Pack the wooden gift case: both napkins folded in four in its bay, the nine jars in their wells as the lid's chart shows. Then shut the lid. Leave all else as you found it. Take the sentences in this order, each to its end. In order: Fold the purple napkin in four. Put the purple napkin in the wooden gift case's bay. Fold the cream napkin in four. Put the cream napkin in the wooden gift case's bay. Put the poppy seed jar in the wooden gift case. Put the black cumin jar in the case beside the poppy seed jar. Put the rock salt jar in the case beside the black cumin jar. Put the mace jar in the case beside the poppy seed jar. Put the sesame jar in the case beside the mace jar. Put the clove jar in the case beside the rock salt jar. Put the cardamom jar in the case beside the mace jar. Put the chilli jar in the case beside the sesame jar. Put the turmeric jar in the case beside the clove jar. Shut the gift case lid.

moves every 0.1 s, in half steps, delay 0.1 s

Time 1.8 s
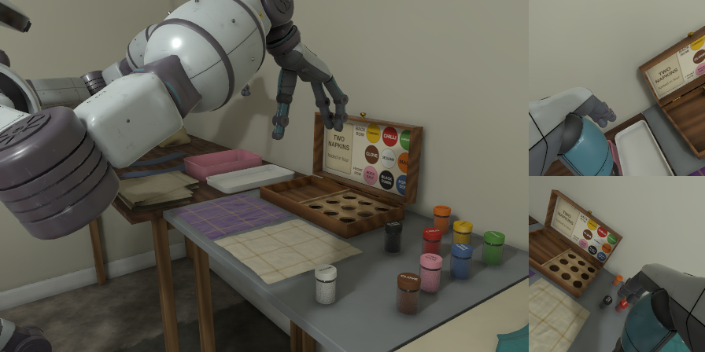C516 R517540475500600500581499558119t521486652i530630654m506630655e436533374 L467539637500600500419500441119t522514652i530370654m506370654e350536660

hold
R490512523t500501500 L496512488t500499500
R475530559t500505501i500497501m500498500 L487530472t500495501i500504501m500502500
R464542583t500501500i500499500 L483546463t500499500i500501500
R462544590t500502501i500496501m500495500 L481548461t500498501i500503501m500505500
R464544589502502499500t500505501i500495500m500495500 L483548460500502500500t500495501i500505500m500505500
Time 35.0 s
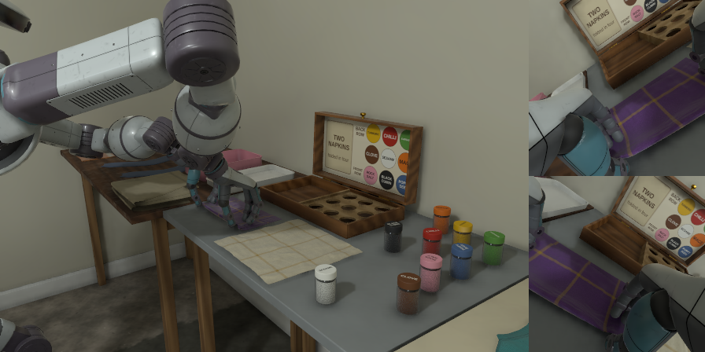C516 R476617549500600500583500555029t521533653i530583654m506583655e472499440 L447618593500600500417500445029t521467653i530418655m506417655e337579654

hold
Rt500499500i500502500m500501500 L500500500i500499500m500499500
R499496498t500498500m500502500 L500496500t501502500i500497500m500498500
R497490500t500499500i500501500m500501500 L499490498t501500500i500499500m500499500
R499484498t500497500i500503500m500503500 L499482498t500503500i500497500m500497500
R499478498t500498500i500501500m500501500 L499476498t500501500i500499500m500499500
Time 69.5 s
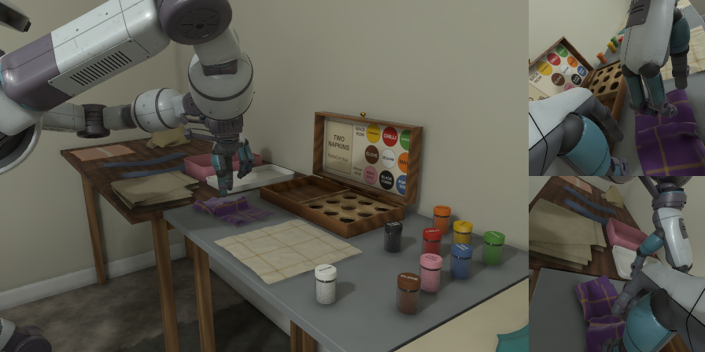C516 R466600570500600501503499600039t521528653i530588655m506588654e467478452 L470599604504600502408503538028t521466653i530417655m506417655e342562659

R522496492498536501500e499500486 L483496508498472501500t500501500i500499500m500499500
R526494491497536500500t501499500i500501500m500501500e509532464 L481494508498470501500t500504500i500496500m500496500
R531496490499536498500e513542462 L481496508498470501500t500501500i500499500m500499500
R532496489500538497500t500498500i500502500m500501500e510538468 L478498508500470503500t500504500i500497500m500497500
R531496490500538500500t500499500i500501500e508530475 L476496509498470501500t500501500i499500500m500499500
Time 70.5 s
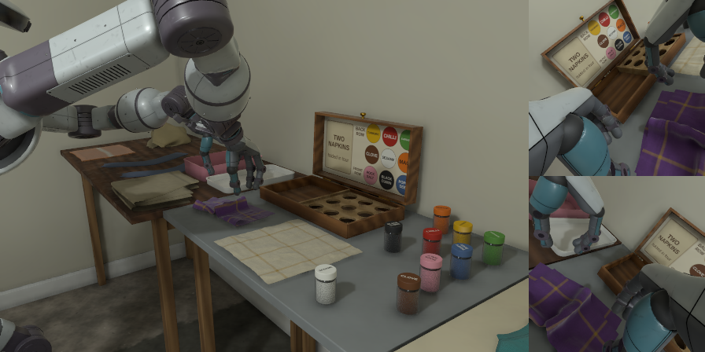C516 R482598564500600500564500577045t521525653i530591655m506591654e469488443 L458597609501600500401501485044t521474653i530410655m506410655e333563662

R510500497 L493500503
R502502499500502500500
hold
hold
R500510503499502498500t500501500i500499500m500499500 L500512490501492502500t501500500i500501500m500501500
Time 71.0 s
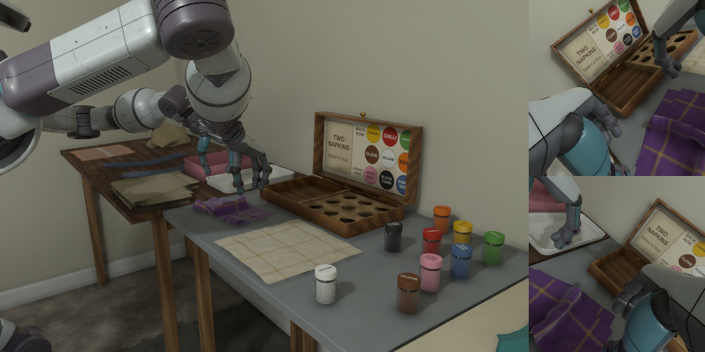C516 R484598564500600500567500574045t521525653i530591655m506591654e469488443 L457597609501600500402500481045t521475653i530409655m506409655e332563662

R501520504500504497500m500498500 L498524481501482502500t501499500i500502500
R504526505502504499500t500503500i500498500m500499500 L497532477500478500500t501496500
R505526503500506500500t500501500m500499500 L498530478502478499500t500499500m500502500e517516489
R503524503500506500500t500503500i500498500m500499500 L499528480502480499500t500499500i500501500
R501524504502506499500t500506499i500496499m500498499 L499526483500480500500t500495499i500504499m500503499
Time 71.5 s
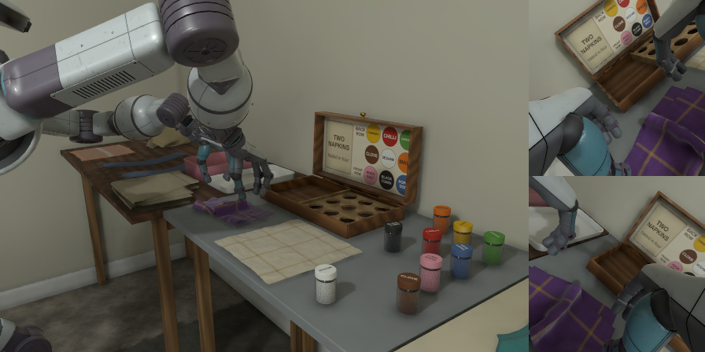C516 R485603565500600500570500571042t521527653i530589655m506589654e471491445 L456604605501600500406501465041t522472653i530411655m506411655e335567659

R503524503502504499500t500501500i500499500m500500501 L497526487501478502500t499500500i500501500m500501500
R503524503500504500500t500502500i500498500m500499500 L498526488501478502500t500497500i500502500m500501500
R501522502500506500500t500499500i500500501 L498526491500478500500t500501501i500499501
R500524500502506499500t500501500i500499500 L499526493500480500500t500499500i500501500m500501500
R500524500t500499500i500501500m500499500 L500526497503488500500t500501500
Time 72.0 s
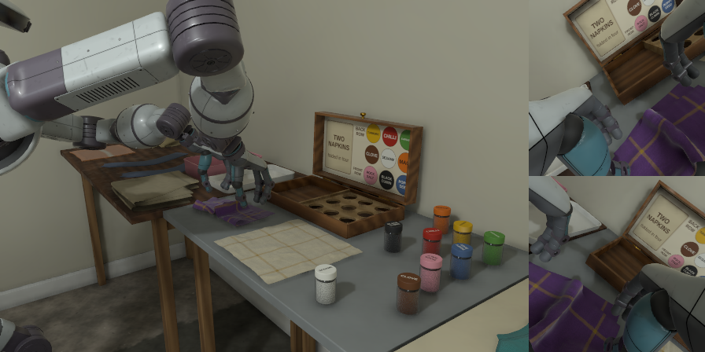C516 R485610566501600501574499567036t521530653i530586655m506588654e473496448 L456611602500600500416500446037t521470653i530413655m506413654e340574655

R500524500 L500524500
R500524500 L500524500e497502500
R500522500 L500524500e494504499
R500522500 L500520500
R500520500 L500520500
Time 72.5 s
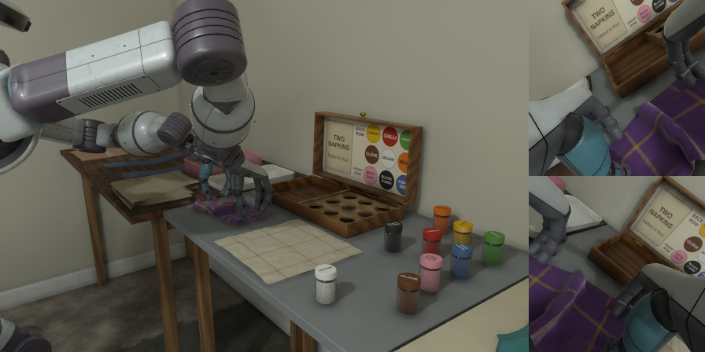C516 R485616566501600501574498567037t521530653i530587655m506587654e474500450 L456617602500600501417501445037t521471653i530414654m506413654e340576654

R500518500 L500518500
R500516500 L500516500
R500514500 L500512500
R500508500 L500508500
L500510500
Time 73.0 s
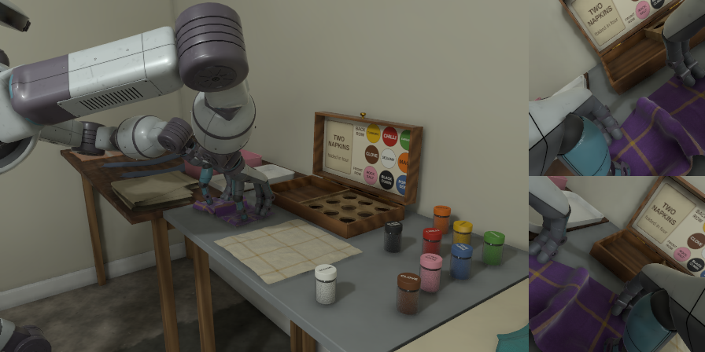C516 R485619566501600501574498567037t521530653i530587655m506587654e475502451 L456620601500600501417501445036t521470653i530414654m506413654e340577653

R502510499i500498500m500499500 Li500501500m500502500
Rt501502500 Lt500498500m500501500
Rt501509499i500494499m500497500 Lt501492499i500505499m500503499
Rt502516497i500490498m500495499 Lt502486497i500509498m500504499
Rt502519495i500487497m500494498 Lt502482496i500511497m500506498
Rt502516496i500489497m500494498 Lt502484496i500510498m500506499
Rt500506499i500494499m500496500 Lt501491498
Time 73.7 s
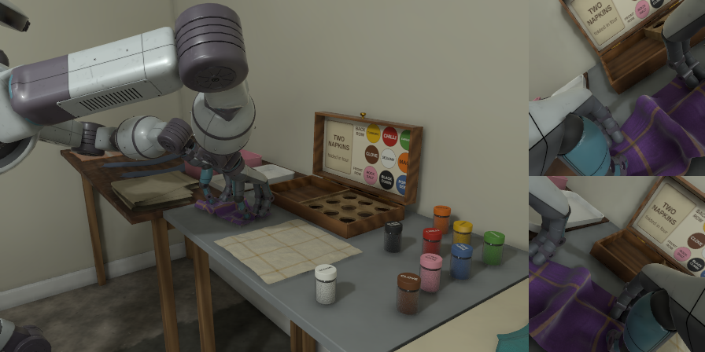C516 R485619566502600501574498567011t523547649i530575652m506580652e475503451 L456621601500600501417501445013t523455650i530424652m506419652e340578653

Rt499499502i500499501 Lt500498500i500502500
Rt499495502i500501501 Lt499503502i500500501m500501501
Rt499495502i500501501m500499501 Lt499505502i500498501
Ri500502501 Lt499503502i500500501m500501501
Rt500497501 Lm500502501
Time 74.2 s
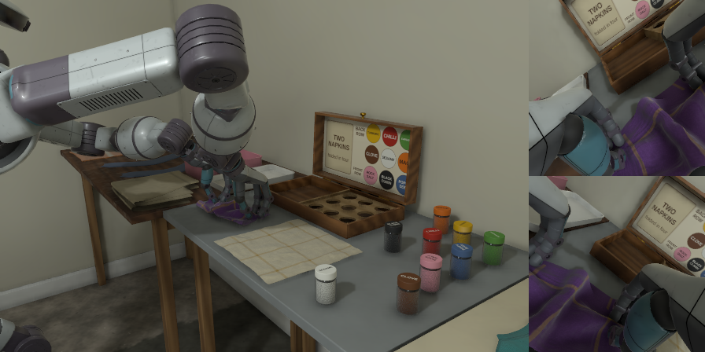C516 R485619566502600501574498567008t522546651i530573653m506576653e475503451 L456620602501600502417501445007t523453651i530427653m506424653e339578653

Rt500499501i500501501 Lt500500501i500501500
R500506500t500503499i500498500m500498500 Lt500496499i500504499m500504499
Rt501507498i500496499m500497500 Lt500494498i500505499m500504499
Rt501513496i500492498m500495499 Lt500493498i500505499m500504499
Rt501514495i500490497m500495498 Lt501491497i500506498m500504499
Rt502516494i500488496m500494498 Lt501487495i500509497m500505499
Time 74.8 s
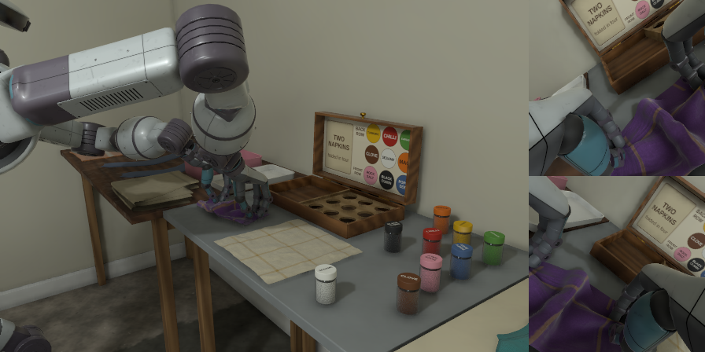C516 R485619566502600501574498567001t523550650i530570652m506573653e475503451 L456620601501600502417501445000t523449650i530431652m506428652e339578653

Rt502518493i499487495m500493498 Lt502485494i500511496m500506498
Rt502519492i499486495 Lt502483493i500513495m501506498
Rt502520492m501493498 Lt502482493m501506498
Ri500485494 Li499514495
Rt502521491i500484494m501493497 Lt502482492m500506498
Rm500492497 Lt502481492i499515494
Li499515494m500506498
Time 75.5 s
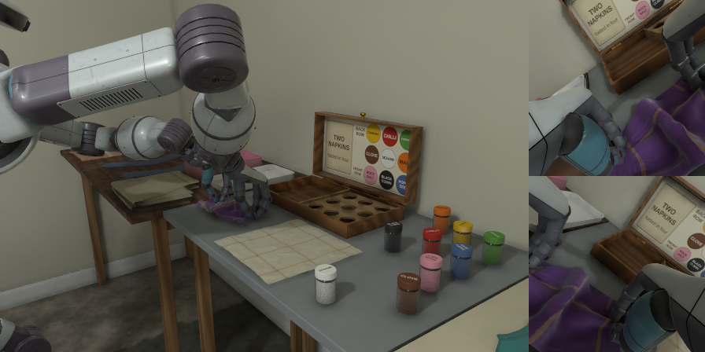C516 R485619566502600501574498567000t523550651i530570653m506571653e475503451 L456620601501600502417501445000t523446650i530432653m506432652e339578653

Rt502522491 Li499515494
Lt502481492
Ri499483494 Lm500507497
Rt502523491 Li500516493
Ri499483493m501492497 L500506503
R502502499i499483493 L500502503
R502496499t502524490m500491496 L500496503
R503490497i499482492m500491496 L500488503
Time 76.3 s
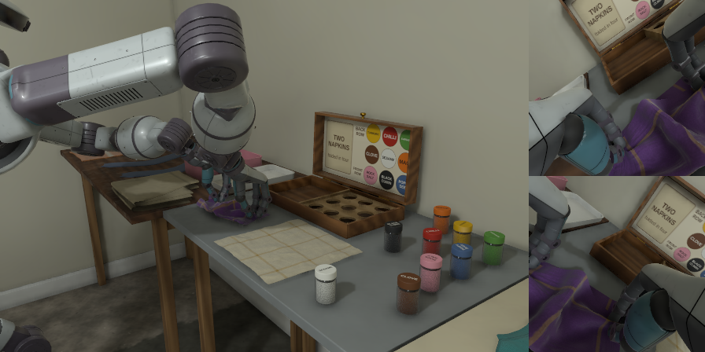C516 R485619566501600501574498567000t523550651i530570654m506570654e475502450 L456620602500600501417501445000t522445650i530433653m506433652e339577654

R502482496 L498482501t503481492
R501474494498502501500 L499474498
R499470493498504501500t502525490 L499470498i499516493m500503499e505482506
R500464490500506500500 L497464500498500501500e506478508
R499460486500506500500 L496460501i499517493e506480508
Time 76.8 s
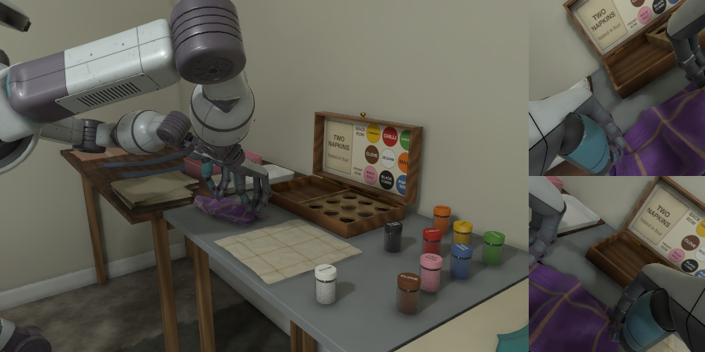C516 R485613564501600501575499566000t522550652i529570654m506569653e474499449 L455614602500600501417501445000t521443649i530432653m506437651e340575654

R499454483498506501500i500481492 L496454498e508480507
R495450481498506501500m501492496 L495450497t500509503i500498501m500495503e508476507
R494448479500506500500t503525489 L493448495t500505503i500501501m500499503
R494450479500506500500 L492448496t500504503i500503501m500499503
R491450482498506501500 L492450493i500504500
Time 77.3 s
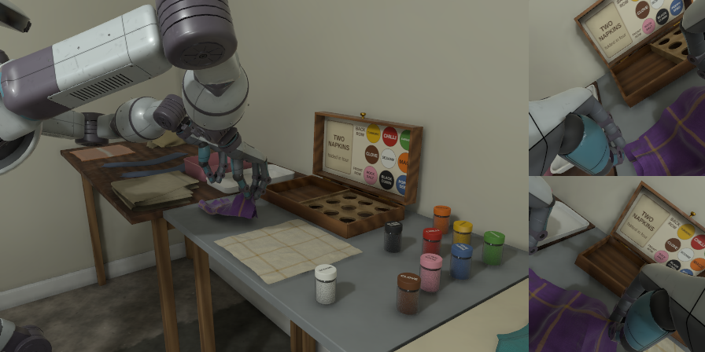C516 R484601559501600501579499561000t522551652i528570654m506569653e470492441 L454601601500600501417501445000t521449652i529432655m506435654e342569656

R490452485498506501500 L493452495t502493498i500506498m500502499
R487456487 L491456495498500501500t503481493i500514495m501507497
R491474492 L493474495t502483494i500512495
R497492497498500501500 L497490497t501492497i499507497m500502499
Lt500500499i499501499m499499500
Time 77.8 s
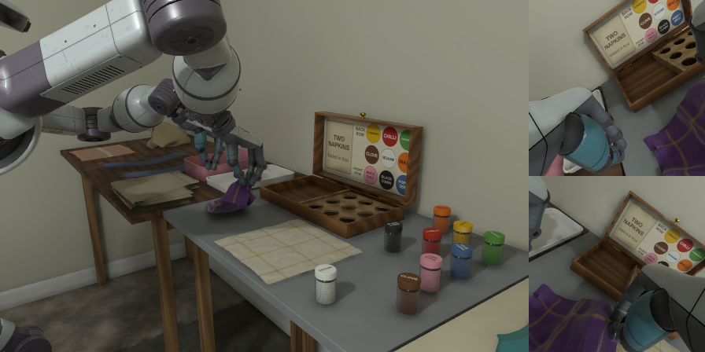C516 R482590556501600500581499559000t522551652i528570654m506569653e467486435 L452591600500600500417500445000t521447652i531435654m506438654e343565657

R501502502 Li500501500
Lt501500500
hold
hold
hold
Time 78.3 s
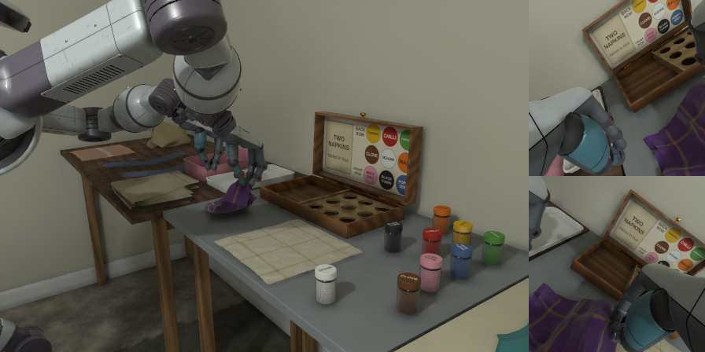C516 R482591556500600500581500559000t522551652i528570654m506569653e467486436 L452591600500600500417500445000t521449653i530434655m505437654e344565657

R504514499 L503504500
R506526498 L503510500t501500500i500500499m500498501
R506532495500502500500 L503512500t500505500i500496500m500494501
R506530495 L503512500t500504501i500498500m500496501
R506532495 L503510500t500506500i500495500m500494500
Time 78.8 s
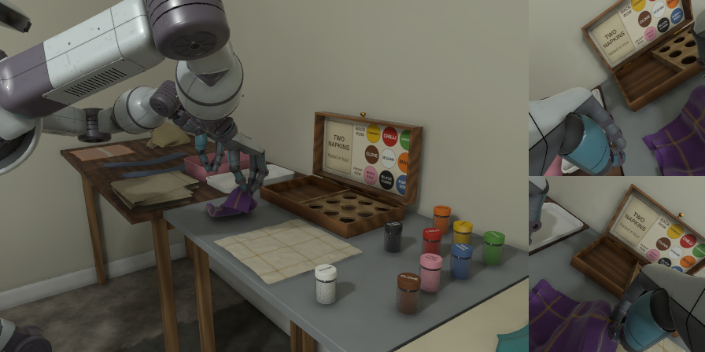C516 R483596555500600500581500558000t522551652i528570654m506569653e468489437 L453593600500600500417500445000t521452653i530431655m505432655e344566656

R506532498 L503510500t500502501i499498500m500497500
R506530498500502500500 L503510500t501504500i499495500m500495500
R506530498 L504510499t501502500i500498500m500498500
R504532499502502499500 L503508500t500505500i500496500m500495500
R504534499 L503506500t500501500i500499500m500499500
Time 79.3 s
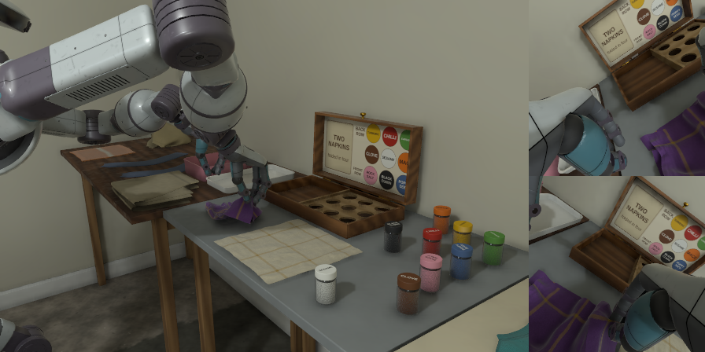C516 R485605555500600500582500557000t522551652i528570654m506569653e470494438 L453596600500600500417500445010t521457653i530427655m505427654e344568656

R506536501 L503508500t500504500i500496500m500496500
R506536501 L503508500t500501500i500499500m500499500
R506536501500502500500 L503508500t500505500i500496500m500495500
R504532499 Lt500502500i500499500m500499500
R504524499 L500504500t500504500i500496500m500496500
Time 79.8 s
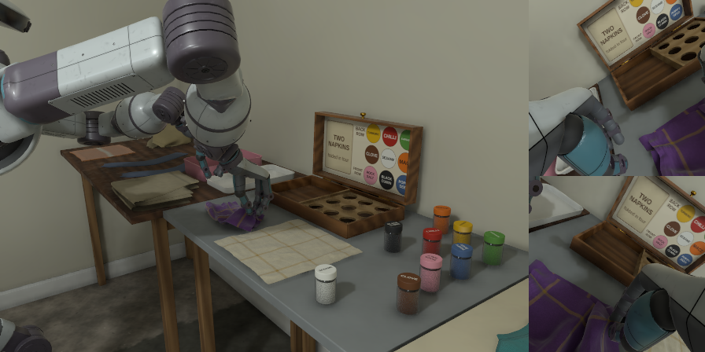C516 R486614555500600500583500556000t522551652i528570654m506569653e472499441 L454598600500600500417500445019t521462653i530423655m505422654e344568656

R502514499t503524489 L500504500t500501500i500498500m500499500
R502506499t502518493i502485495m500494498 L500506500t500504500i500495500m500496500
R500502500t500504499i502495499m500499500 Lt500501500i500499500m500499500
Rt499493501i501503500m500505501 Lt500504500i500496500m500496500
Rt499491501i500505500m500506500 L501502502499500498500t500506500i500495500m500494500
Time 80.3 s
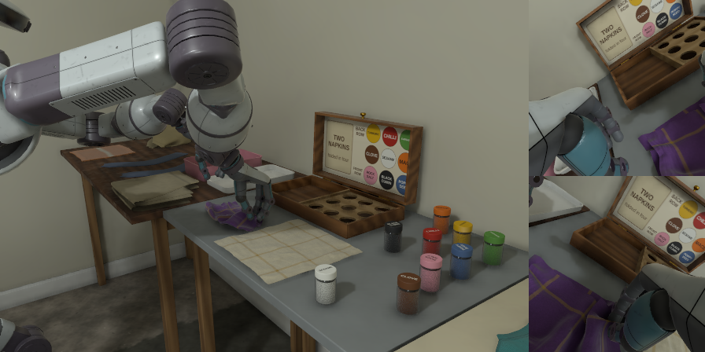C516 R486616555500600500583500556000t522549652i530569654m506570654e473500442 L454599600500600500417500445026t521465653i530418655m505419654e344569655

Rt499491501i500506500 Li500495500
Rt500496501i500503501 L500500500
hold
Rt500498500i500502500m500502500
hold
Ri500502500
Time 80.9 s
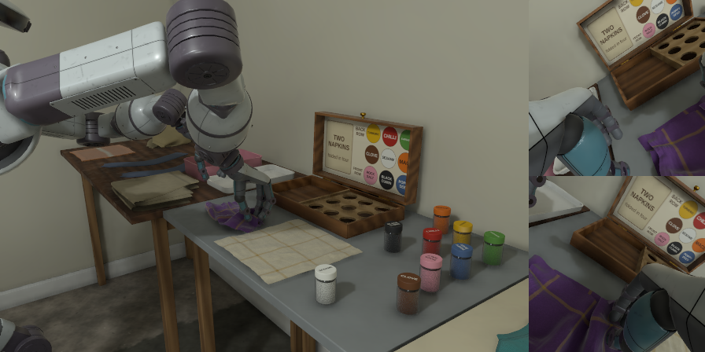C516 R486616555500600500583500556014t521541653i530575655m506575654e473500442 L454599600500600500417500445037t521471653i530414655m505413655e343569656

hold
Rt500498500i500502500m500502500
Rt500497500i500503500m500504500
hold
hold
Rt500498500i500501500
